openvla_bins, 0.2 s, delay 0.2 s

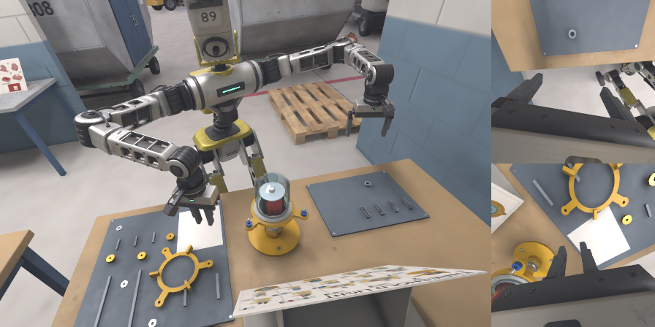R -117 161 682, 12 79 60, -96 -6 27, 26. L 435 -112 866, 9 77 63, -98 -2 17, 110. Base. Camera 676, -10 -77 -63

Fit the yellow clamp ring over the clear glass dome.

110 149 139 127 134 132 61 128 128 128 128 128 128 255 128 128 128
